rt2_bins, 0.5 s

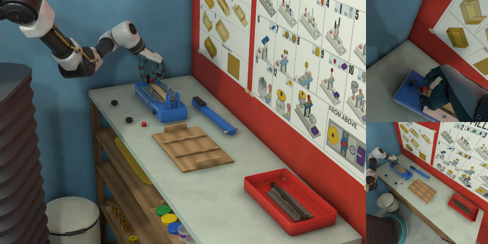R 592 -428 81, 3 2 -100, 48 -88 -1, 33, tips 15 23 124, 24 71 125, 6 71 125, -10 40 66, -21 39 60. Base. Camera -1464 -777 859, 90 10 -42, 11 -99 0

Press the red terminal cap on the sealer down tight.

0 135 113 141 123 132 127 168 128 128 128 128 128 128 128 128 128 128 128 128 128 128 128 128 128 128
